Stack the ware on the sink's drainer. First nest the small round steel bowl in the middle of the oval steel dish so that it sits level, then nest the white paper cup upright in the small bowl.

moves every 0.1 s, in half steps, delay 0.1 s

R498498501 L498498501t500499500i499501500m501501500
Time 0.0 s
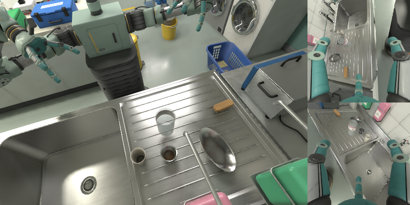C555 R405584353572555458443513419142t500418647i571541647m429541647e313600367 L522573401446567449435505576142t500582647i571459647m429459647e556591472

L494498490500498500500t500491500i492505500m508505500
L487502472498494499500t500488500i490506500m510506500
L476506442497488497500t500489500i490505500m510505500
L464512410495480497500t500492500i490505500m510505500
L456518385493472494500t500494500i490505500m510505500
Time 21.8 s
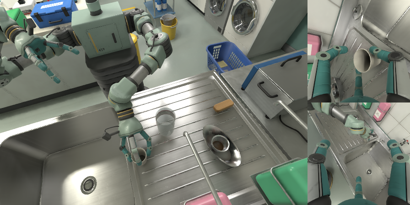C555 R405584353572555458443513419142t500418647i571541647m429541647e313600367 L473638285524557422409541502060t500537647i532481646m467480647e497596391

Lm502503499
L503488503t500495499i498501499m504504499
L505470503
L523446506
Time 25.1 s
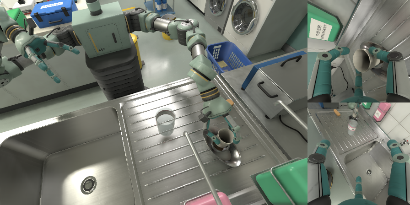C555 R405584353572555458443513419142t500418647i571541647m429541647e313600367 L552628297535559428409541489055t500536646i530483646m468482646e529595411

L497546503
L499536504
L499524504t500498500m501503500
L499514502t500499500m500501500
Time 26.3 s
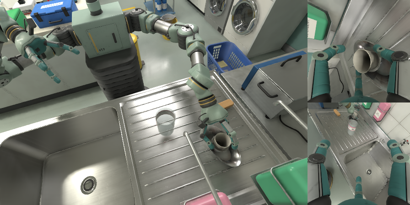C555 R405584353572555458443513419142t500418647i571541647m429541647e313600367 L552637296535559428409541489080t500549647i541476647m458476647e529600410

L499494502
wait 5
L497498503
hold
hold
hold
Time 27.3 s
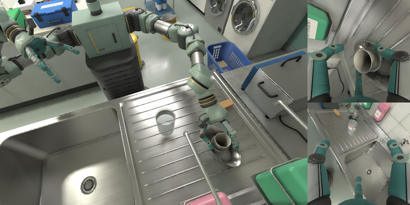C555 R405584353572555458443513419142t500418647i571541647m429541647e313600367 L552636296535559428409541489083t500550647i543475646m457475646e529599410

L494484513
L489470524t500504500i504498500m497498500
L481442540498500499500t500513500i511494500m489494500
L475422555t500513500i511494500m489494500
L470400565
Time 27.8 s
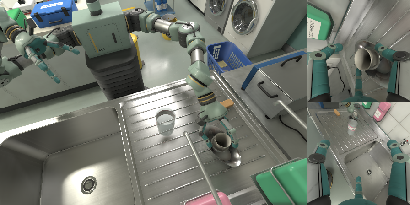C555 R405584353572555458443513419142t500418647i571541647m429541647e313600367 L550633298535559428409541489092t500554647i547473647m453473647e531597412

L469390570498500499500i504498500m496498500
L467386568498500499500
L471388563496500499500
L476404552
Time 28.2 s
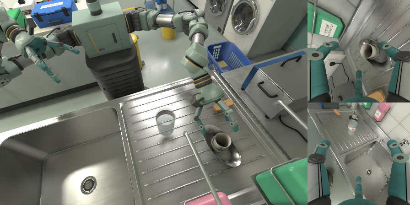C555 R405584353572555458443513419142t500418647i571541647m429541647e313600367 L546618307535558427409541489110t500563647i555469647m445469647e536588421

L483424539
L488450524
L494472513
hold
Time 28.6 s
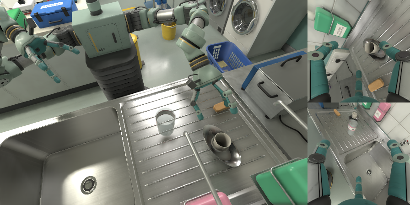C555 R405584353572555458443513419142t500418647i571541647m429541647e313600367 L543606314536557426410541488110t500563647i555469647m445469647e538581426

hold
hold
hold
hold
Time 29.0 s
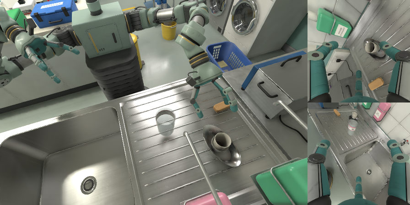C555 R405584353572555458443513419142t500418647i571541647m429541647e313600367 L543604314536557426410541488111t500563647i555469647m445469647e538580426

hold
hold
hold
hold
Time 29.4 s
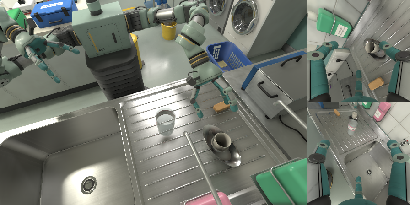C555 R405584353572555458443513419142t500418647i571541647m429541647e313600367 L543604314536557426410541488111t500563647i555469647m445469647e538580426

hold
hold
hold
hold
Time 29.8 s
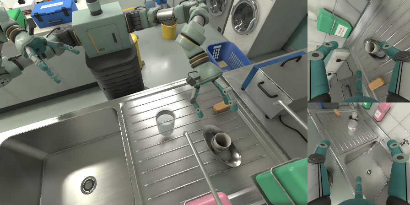C555 R405584353572555458443513419142t500418647i571541647m429541647e313600367 L543604314536557426410541488111t500563647i555469647m445469647e538580426

done
